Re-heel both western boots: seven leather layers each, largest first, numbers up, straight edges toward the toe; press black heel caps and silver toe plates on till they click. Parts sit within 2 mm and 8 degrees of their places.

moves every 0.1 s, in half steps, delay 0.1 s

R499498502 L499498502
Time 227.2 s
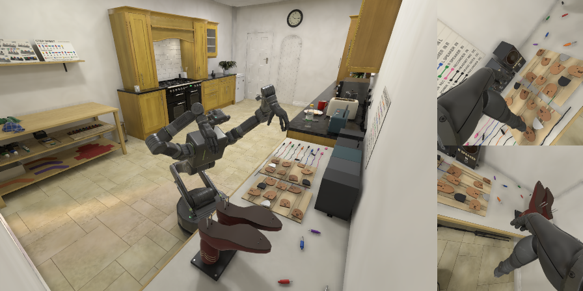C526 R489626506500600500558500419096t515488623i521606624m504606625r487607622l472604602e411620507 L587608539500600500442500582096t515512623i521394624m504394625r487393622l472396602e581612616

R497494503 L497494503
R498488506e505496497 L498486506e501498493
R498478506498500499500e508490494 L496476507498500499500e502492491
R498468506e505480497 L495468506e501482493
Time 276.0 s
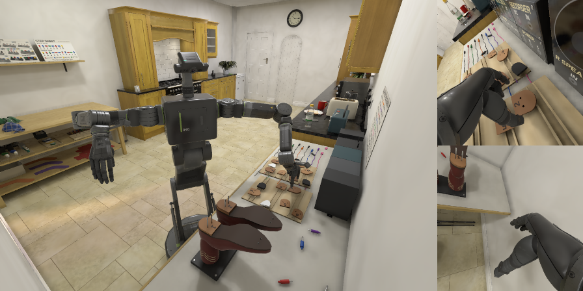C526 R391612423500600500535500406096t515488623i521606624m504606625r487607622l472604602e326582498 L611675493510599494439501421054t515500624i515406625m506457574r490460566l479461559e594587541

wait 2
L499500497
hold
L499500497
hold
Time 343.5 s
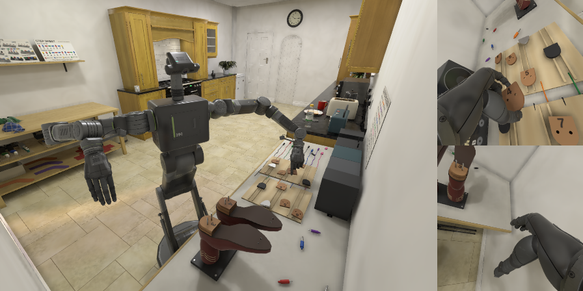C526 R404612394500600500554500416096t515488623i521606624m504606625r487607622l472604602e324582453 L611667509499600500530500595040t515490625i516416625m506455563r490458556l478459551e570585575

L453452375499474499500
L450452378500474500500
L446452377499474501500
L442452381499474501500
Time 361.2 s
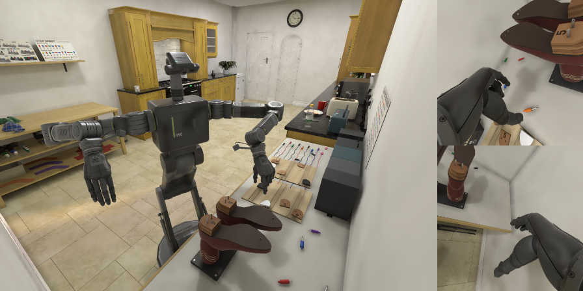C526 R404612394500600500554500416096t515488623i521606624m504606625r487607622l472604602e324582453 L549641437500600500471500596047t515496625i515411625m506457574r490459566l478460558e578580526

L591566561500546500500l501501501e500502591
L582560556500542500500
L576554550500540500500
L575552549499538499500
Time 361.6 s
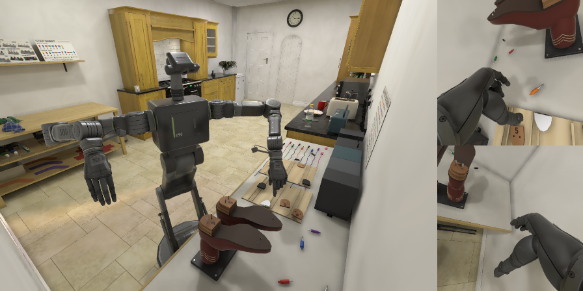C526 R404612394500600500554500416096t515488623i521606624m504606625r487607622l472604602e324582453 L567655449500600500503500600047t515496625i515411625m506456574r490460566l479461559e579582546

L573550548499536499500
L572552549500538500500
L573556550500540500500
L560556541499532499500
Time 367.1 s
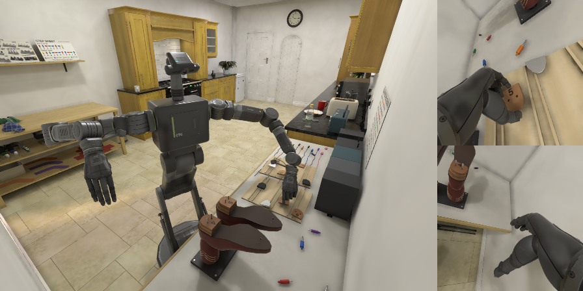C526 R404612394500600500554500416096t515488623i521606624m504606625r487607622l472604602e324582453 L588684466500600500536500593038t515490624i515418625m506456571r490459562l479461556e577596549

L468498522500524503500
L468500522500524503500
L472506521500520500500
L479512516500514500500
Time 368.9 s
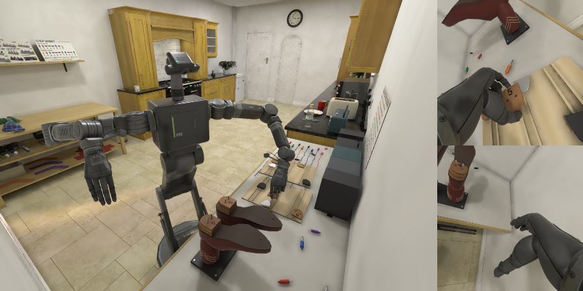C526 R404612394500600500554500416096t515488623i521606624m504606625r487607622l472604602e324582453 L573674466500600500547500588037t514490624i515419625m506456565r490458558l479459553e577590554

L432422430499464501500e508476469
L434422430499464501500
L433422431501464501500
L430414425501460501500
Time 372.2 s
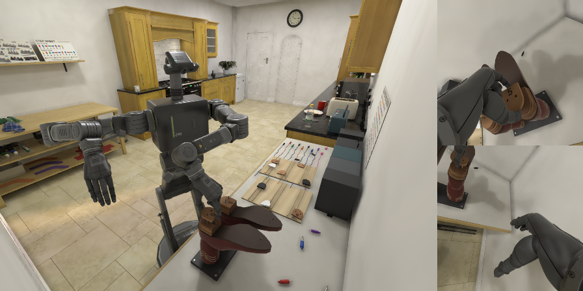C526 R404612393500600500554500416096t515488623i521606624m504606625r487607622l472604602e324581453 L492629384501600499415501552038t514490624i515419625m506455563r490457556l478458551e521576459

L502512504
L503516503
L503520503
L501520501
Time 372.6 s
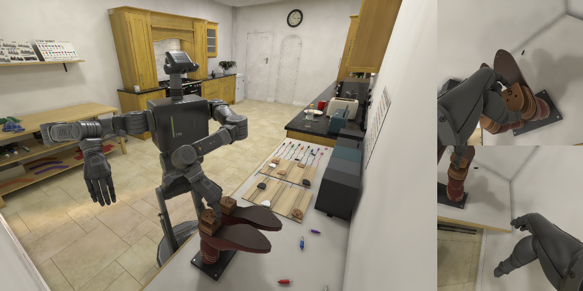C526 R404612393500600500554500416096t515488623i521606624m504606625r487607622l472604602e324581453 L492631384502600500414501552038t514490624i515419625m506455563r490457556l478458551e521578459

L501516501
L501508501
hold
hold
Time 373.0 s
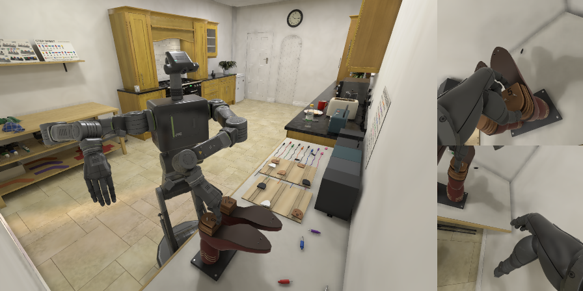C526 R404612393500600500554500416096t515488623i521606624m504606625r487607622l472604602e324581453 L492635384501600500414501552038t514490624i515419625m506455563r490457556l478458551e520580458

hold
hold
L500498503
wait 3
Lt500495500i501504500
L500500503t501500500i500501500
L500498503t500501500i500499500
L500492503t500502500i500499500
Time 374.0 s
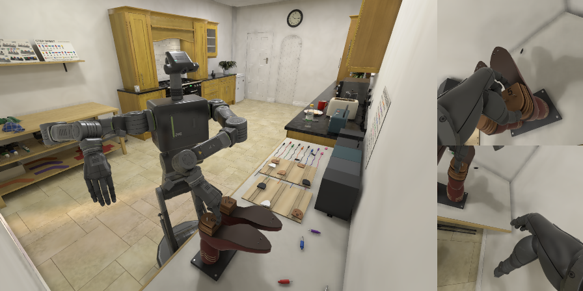C526 R404612393500600500554500416096t515488623i521606624m504606625r487607622l472604602e324581453 L492635384501600500414501552038t515490624i515418625m506455563r490457556l478458551e520580458

L501470501t500502500i500498500
L507446507t500503500i500497500
L532436522t500504500i500494500m500501504r500500503l500501501
L562442542500498500500m500501507r500501504l501503503
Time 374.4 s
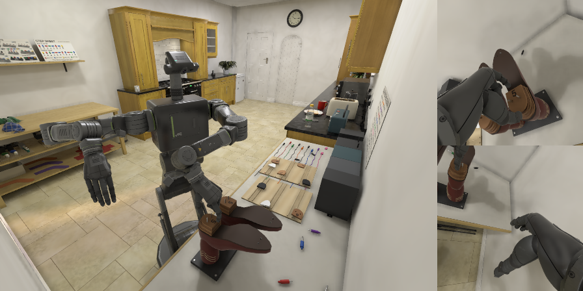C526 R404612393500600500554500416096t515488623i521606624m504606625r487607622l472604602e324581453 L492630384502600500415501552042t515493624i515416625m506455563r490457556l478458551e521578459

L592464560m500502507r500502507l501502506
L609486571500498500500m500500506l500500504
L617498578500496500500m500500504r499500504l500500502e609496571
Re500506500 L614500580m500499503r500500502l500500502e601496577
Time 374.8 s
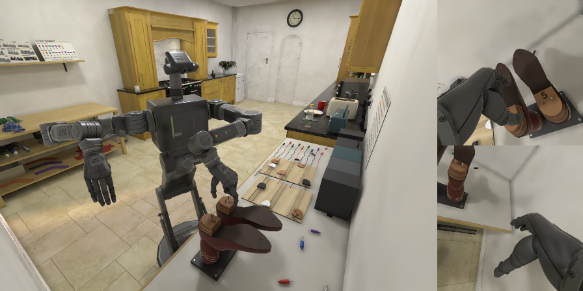C526 R404612394500600500554500416096t515488623i521606624m504606625r487607622l472604602e324581453 L509622395502600499414502551047t515496624i515411625m506457571r490459562l479461556e540574467

L610502582501496501500r500500502l501501503e594500584
Re500492503 L607504582l500500502e584504588
L607522585r500500502e579512597
L604530585501498499500e568518600
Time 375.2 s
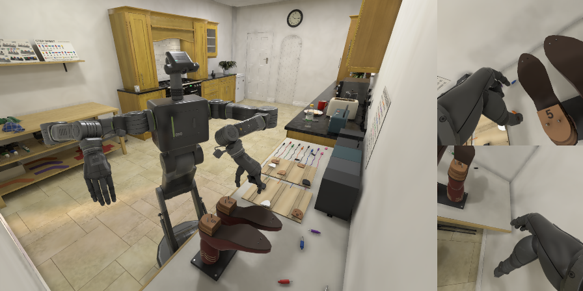C526 R404612394500600500554500416096t515488623i521606624m504606625r487607622l472604602e324581453 L532622412501600499413502549047t515496624i515411625m506456574r490459565l479461559e561574485

L601532588500496500500e559516606
L596536591e553516616
L594534595500496500500e544512619
L589534598
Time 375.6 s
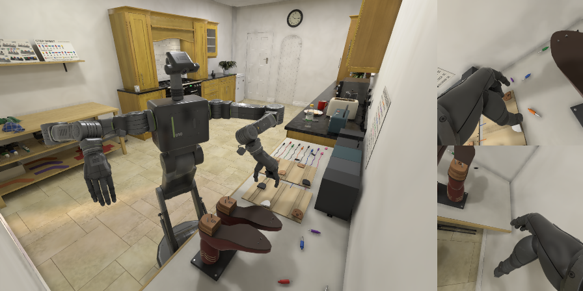C526 R404612394500600500554500416096t515488623i521606624m504606625r487607622l472604602e324582453 L553630430501600499412501547047t515496624i515411625m506456574r490459566l478461559e574578509

L585532600500496500500
L582536605
L576534608500498500500
L569534610500498500500
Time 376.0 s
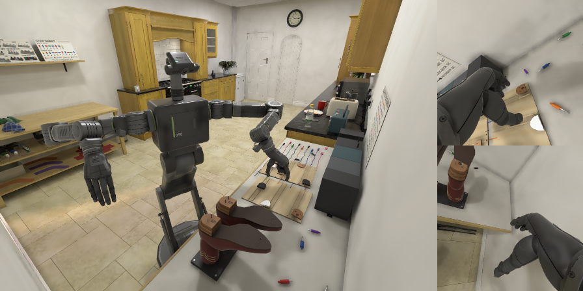C526 R404612394500600500554500416096t515488623i521606624m504606625r487607622l472604602e324582453 L571637451501600499411502545047t515496624i515411625m506456574r490459566l478461559e579581536

L565536614501496501500
L560536617501496501500
L554536620500496500500
L547534622
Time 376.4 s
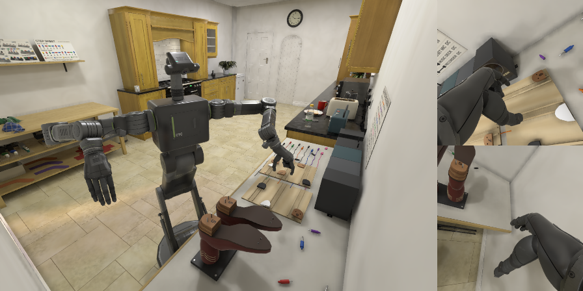C526 R404612394500600500554500416096t515488623i521606624m504606625r487607622l472604602e324582453 L585645475501600500410501543047t515496624i515411625m506456574r490459566l478461559e575582563

L543534623500498500500
L537534624500496500500e435486601
Re500500500 L534534626e429486592
L529534627500496500500e424484585
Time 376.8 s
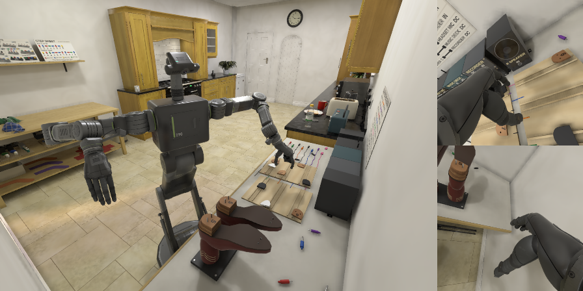C526 R404612394500600500554500416096t515488623i521606624m504606625r487607622l472604602e324582453 L594652501501600499409501541047t515496624i515411625m506456574r490459566l478461559e563579587

L526532627
L522536628
L519532625500498500500
L518532630500496500500
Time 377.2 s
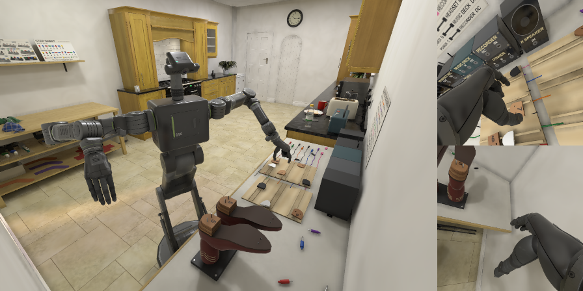C526 R404612394500600500554500416096t515488623i521606624m504606625r487607622l472604602e324581453 L599659528501600499408501540047t515496624i515411625m506456574r490459566l478461559e547575602

L513532628500496500500
L513532628
L512530619500498500500
L510528606
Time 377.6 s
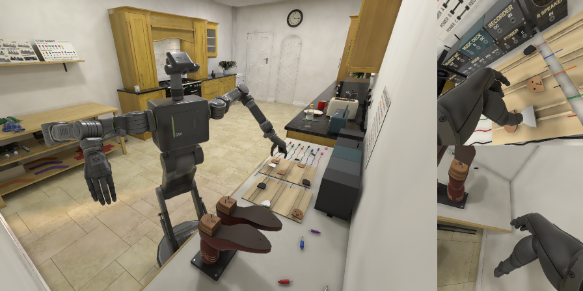C526 R404612394500600500554500416096t515488623i521606624m504606625r487607622l472604602e324581453 L602666556501600499407501538047t515496624i515411625m506456574r490459566l478461559e537568608

L506532572501498501500
L504534542503498500500
L502522516
hold
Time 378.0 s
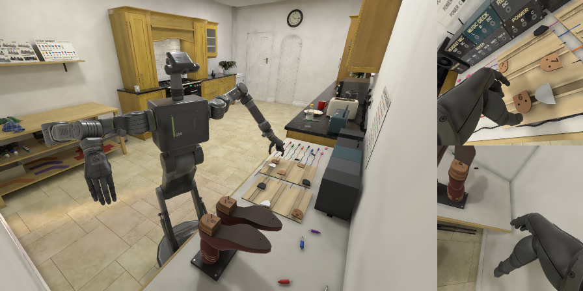C526 R404612394500600500554500416096t515488623i521606624m504606625r487607622l472604602e325581453 L604673573501600499407501537047t515496624i515411625m506456574r490459566l478461559e536568609

hold
hold
hold
hold
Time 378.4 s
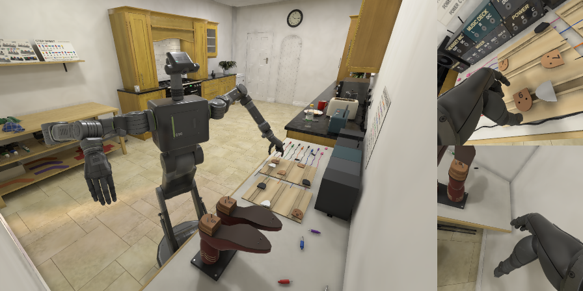C526 R404612394500600500554500416096t515488623i521606624m504606625r487607622l472604602e325581453 L603674574501600500407501537047t515496624i515411625m506456574r490459566l478461559e535569609

L501500496
L501500493
hold
hold
hold
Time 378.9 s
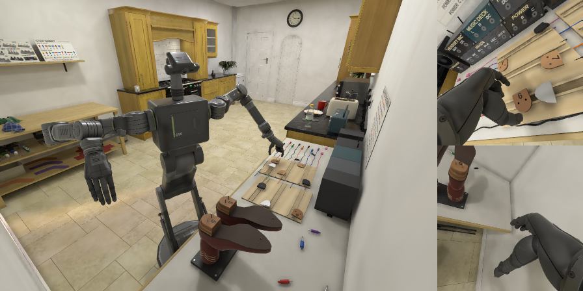C526 R404612394500600500554500416096t515488623i521606624m504606625r487607622l472604602e325581453 L604674573501600500407501537047t515496624i515411625m506456574r490459566l478461559e535570609

L500518497500498500500
L501540496
L501550496
L501544496
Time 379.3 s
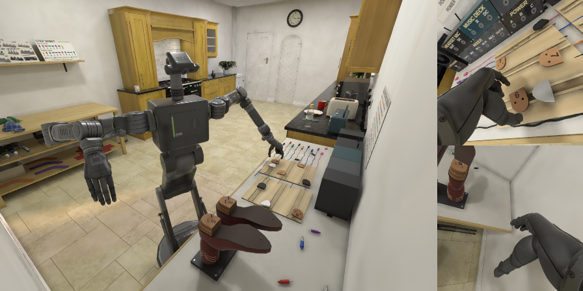C526 R404612394500600500554500416096t515488623i521606624m504606625r487607622l472604602e325581453 L604680572501600499407501536047t515496624i515411625m506456574r490459566l478461559e535574610

L500534497
L500524497
L500512497
hold
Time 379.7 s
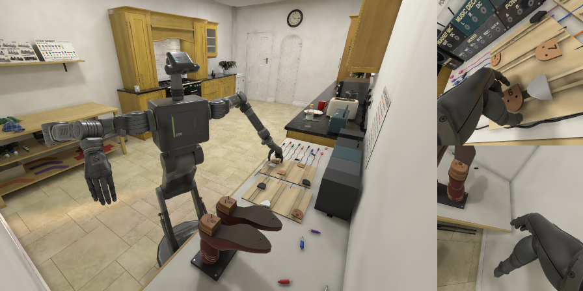C526 R404612394500600500554500416096t515488623i521606624m504606625r487607622l472604602e325581453 L604687572501600499407501536047t515496624i515411625m506456574r490459566l478461559e535582610

hold
Lt500497500i500504500
Lt500491500i500509500
Lt500487500i500513500
Lt500488500i500507500
Lt501497500r500500499
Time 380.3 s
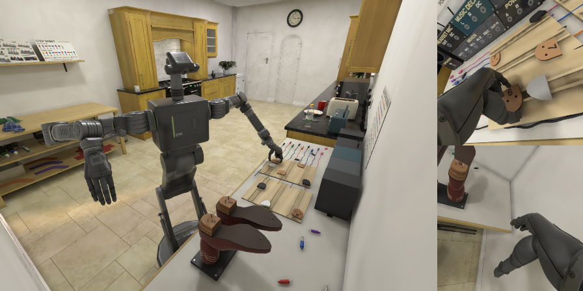C526 R404612394500600500554500416096t515488623i521606624m504606625r487607622l472604602e325581453 L604687572501600500407501536036t515489624i515419625m506456574r490459566l478461559e536583610

Lt501494500i501508500m500500497r500500497l501500498
L500496497i501509499
L500478494t500492499i501510499m500500497r500500497l501499497
L498460484t500491499m500500497r500500497
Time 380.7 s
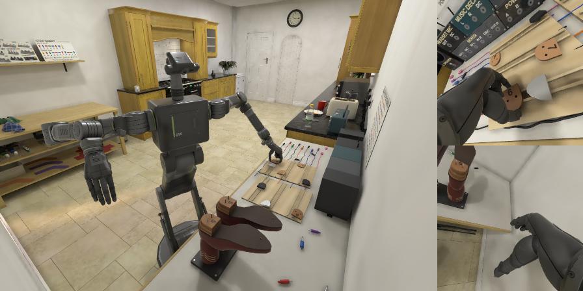C526 R404612394500600500554500416096t515488623i521606624m504606625r487607622l472604602e325581453 L604687572501600500407501536035t515488625i515420625m506456572r490459564l479461558e535583610

L494450451t500490499m500500497r500500497l501500498
L489452413500502500500m500500497r500500497l500500498
L486454387e507510496
L483456376500502500500m500500497r500500497l500500498e518522490
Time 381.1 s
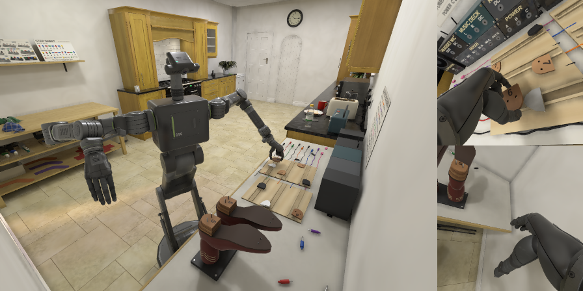C526 R404612394500600500554500416096t515488623i521606624m504606625r487607622l472604602e325581453 L602678563501600499407501536035t515488624i515420625m506456568r490460561l479460555e536578610

L481458372500504500500e531522482
L480460370m500500497r500499497l500499498
L478458372499504501500
L475458372m500499498
